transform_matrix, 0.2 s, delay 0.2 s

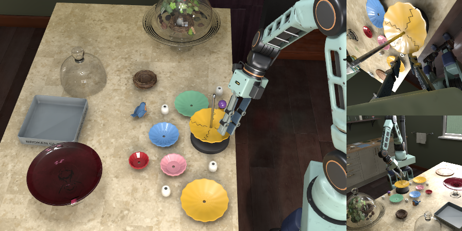R 339 -203 120, 24 47 -85, -62 -60 -50, 28. Base. Camera 304 623 1143, 16 -62 -77, -97 -24 0
matrix: 0.748 -0.619 0.240 0.339 -0.648 -0.602 0.466 -0.203 -0.144 -0.504 -0.852 0.120; gripper: 0.028
base: 0.000 0.000 0.000

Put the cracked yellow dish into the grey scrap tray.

matrix: 0.721 -0.531 0.445 0.317 -0.684 -0.439 0.583 -0.270 -0.114 -0.725 -0.680 0.126
